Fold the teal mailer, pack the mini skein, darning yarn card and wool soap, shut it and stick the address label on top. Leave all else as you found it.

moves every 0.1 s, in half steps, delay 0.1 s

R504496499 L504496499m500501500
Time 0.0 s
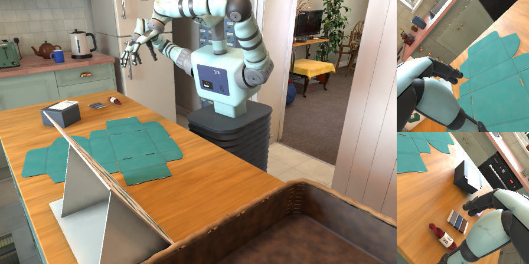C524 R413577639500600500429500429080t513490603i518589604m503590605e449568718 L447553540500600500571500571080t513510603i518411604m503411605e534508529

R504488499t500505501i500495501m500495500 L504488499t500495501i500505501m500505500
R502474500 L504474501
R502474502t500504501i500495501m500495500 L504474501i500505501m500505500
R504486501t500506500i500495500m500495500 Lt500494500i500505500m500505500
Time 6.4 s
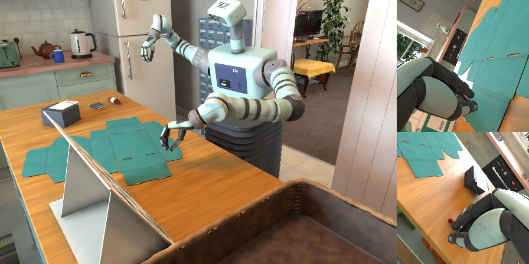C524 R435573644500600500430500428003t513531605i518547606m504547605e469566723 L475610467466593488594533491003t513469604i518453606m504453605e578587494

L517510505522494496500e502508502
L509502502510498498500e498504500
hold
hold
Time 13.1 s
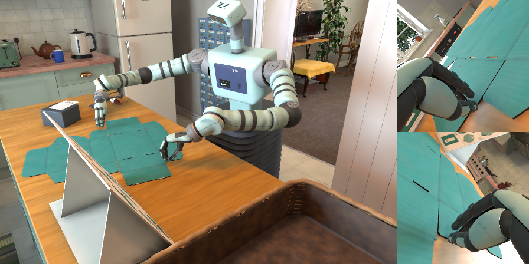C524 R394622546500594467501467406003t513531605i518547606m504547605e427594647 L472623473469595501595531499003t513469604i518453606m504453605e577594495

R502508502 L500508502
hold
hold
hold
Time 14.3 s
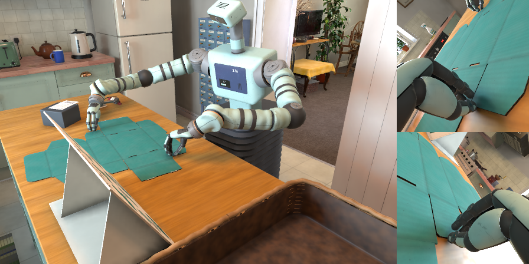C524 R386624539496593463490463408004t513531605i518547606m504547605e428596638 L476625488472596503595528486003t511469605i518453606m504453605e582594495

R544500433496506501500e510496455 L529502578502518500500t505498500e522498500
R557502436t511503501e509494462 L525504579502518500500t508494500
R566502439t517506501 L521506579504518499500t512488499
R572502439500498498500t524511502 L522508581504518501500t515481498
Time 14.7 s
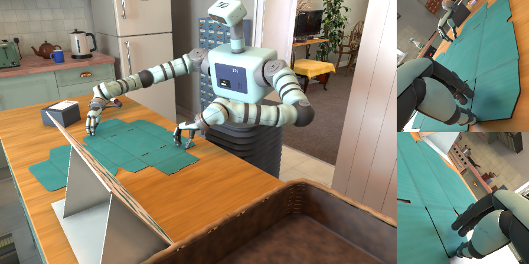C524 R392624527493592462486461409012t492523602i518547606m504547605e430594630 L483623504473596505593527474018t503483606i518453606m504453605e588592495

R578500440t535515502 L520510584504518501500t518472497
R583498442499496496500t541518502 L516512584505518503500t518461495
R587496445499494496500t545519501 L512512585505518505500t515450492
R571502458502496498500t528512495 L514510583505518505500t511461487
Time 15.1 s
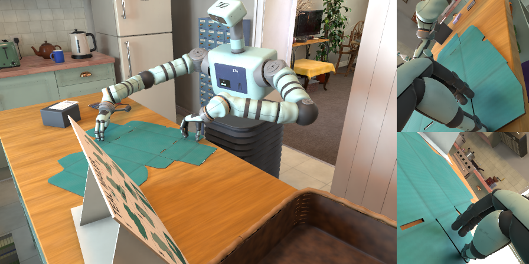C524 R406624515494592462488461408004t504531603i518547606m504547605e432594622 L488623521476597508589525463021t512486607i518453606m504453605e590592495

R570496462 L509508582505518503500t503467486
R567496469502494498500t523504497 L506504582503516504500t498471487
R557494479502494500500t507497501 L506498582503516504500t491489496
R550494482502496498500t488492504 L510496584502514502500t492510505
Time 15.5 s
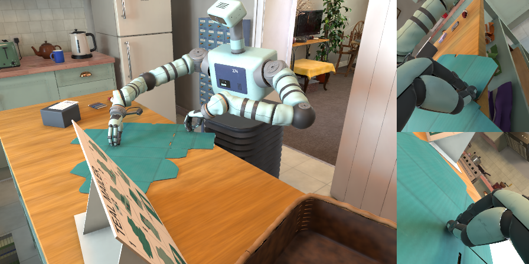C524 R419625506495593463491463407000t529541600i518548606m504548605e435594617 L491625538476596513584527452000t525453598i517451606m504453605e588595495

R546496485502496500500t483491505 L507498582500510500500t492515507
R546498485502494500500t486493503 L501498581500506500500t492514506
R544498486502494500500 L497500582t492509503
R542498484502494500500t496495501 L495500582
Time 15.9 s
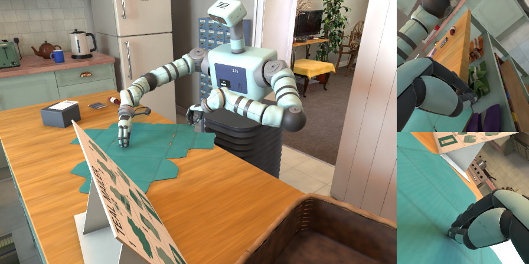C524 R429624502497593465494464407000t515535604i518547606m504548605e437594613 L492625556477596515580527446000t518464603i517452606m504453605e580598496

R528490487e508490480 L491500579
R510478490500502500500t499495501 L486500578
R501464496t501498500 L482498579500502500500
R502456500t501500500 L478496577
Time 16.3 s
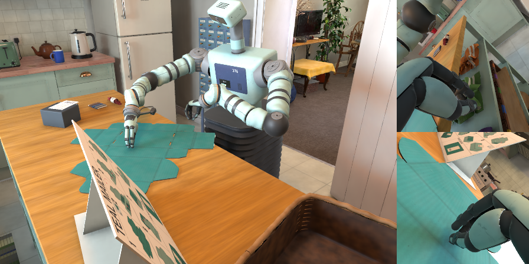C524 R435622499498594466496465406004t511531605i518547606m504548605e438591610 L490626573477596515580527446002t513468604i517453606m504453605e566605501

R502470502 L469496575
Rt501501500 L462496570
L459498563e436518551
L458498557e444514549
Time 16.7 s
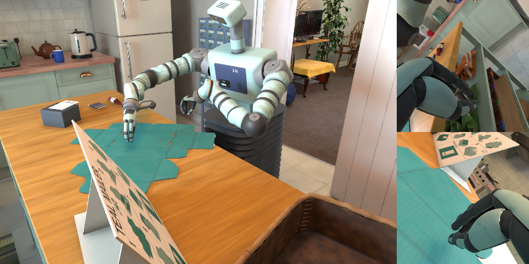C524 R435617499498594465496465406004t512531605i518547606m504548605e438589609 L482625590478596515579527445002t513468604i517453606m504453605e549608510

L457498543
L459498528
L460496524
L459496522
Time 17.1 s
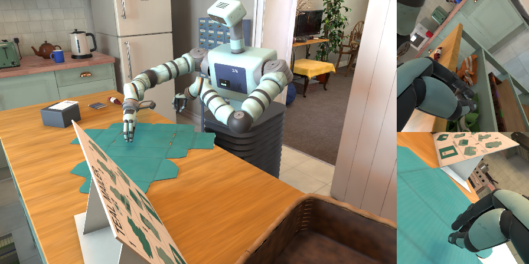C524 R435617499498594465496465406004t512531605i518547606m504548605e438589609 L473626599478596515579527445002t513468604i517453606m504453605e538609519

L459498522
L463496521
L479484516
L496472511
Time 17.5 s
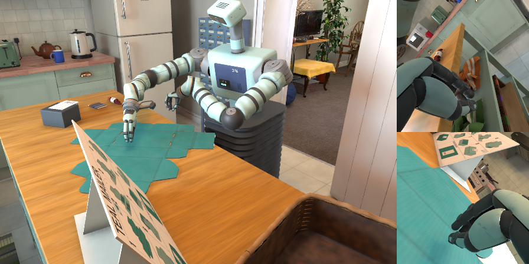C524 R435617499498594465496465406004t512531605i518547606m504548605e438589609 L463626604478596515579527445002t513468604i517453606m504453605e531608525

L503460507
L503454506
L503470504
L502488502
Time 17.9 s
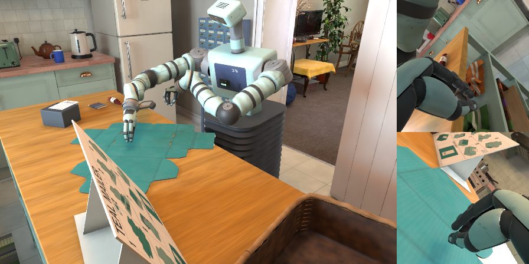C524 R435617499498594465496465406004t512531605i518547606m504548605e438589609 L462618606478596516579527445002t513468604i517453606m504453605e528603526

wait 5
R504496501
hold
hold
hold
R490494520 L505496483500498500500
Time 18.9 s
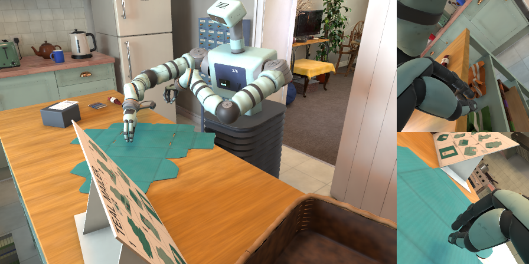C524 R435617499498594465496465406004t512531605i518547606m504548605e438589609 L462617606477596516579527445002t513468604i517453606m504453605e527602526

R473492540500498500500 L505496462500496502500
R458492559502496500500 L507496442500492502500
R447492573502496500500 L510494425500490500500
R442488580502496500500 L511494410500490500500
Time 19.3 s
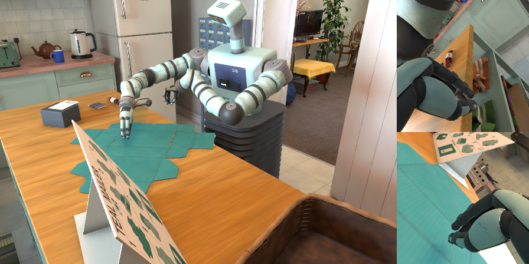C524 R429616506498594466497466406003t513531605i518547606m504548605e434589616 L463617598476596515581528448002t513468604i517453606m504453605e532602521

R440488583502496500500 L512494402500488500500
R440488583502496500500 L511492398500488500500
R438488581502496500500 L511492398500488500500
R438490581502496500500 L513494400500488500500
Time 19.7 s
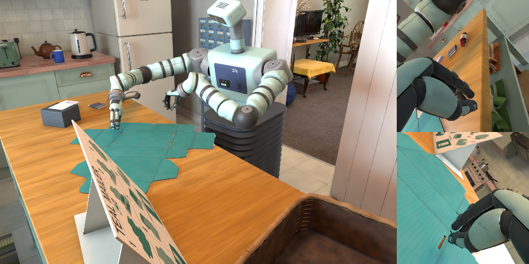C524 R415614524499594466499466406003t513531605i518547606m504548605e428589632 L465616577475596513585529455002t513468604i517453606m504453605e545601509

R440490583502496500500 L513494400498488500500e561496466
R442494580502496500500 L511494398498488500500e558496473
R445504574504496499500 L511494398500486500500
R464524548 L513494398500486500500
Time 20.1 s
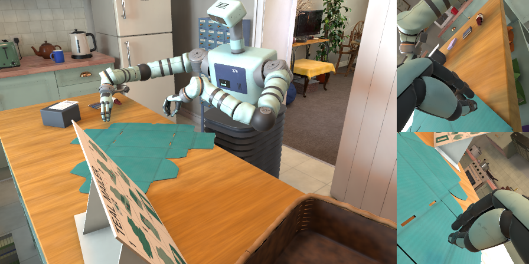C524 R402613542500595467502467406003t513531605i518547606m504548605e426588645 L467615554473596511588529463002t513468604i517453606m504453605e558600501

R488542521 L513492398500488500500
R499530504 L511494396500488500500
R502508500500500502500 L511494398498488500500
L513492398498488500500
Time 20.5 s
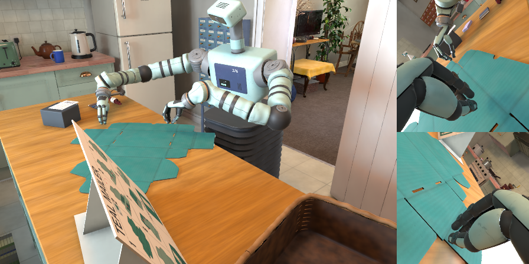C524 R396620548501595469503469405003t513531605i518547606m504548605e426592649 L470614531473596509592529472002t513468604i517453606m504453605e570596497

L513494400500486500500
L512494400500486500500
L512492400498488500500
L511492398498488500500
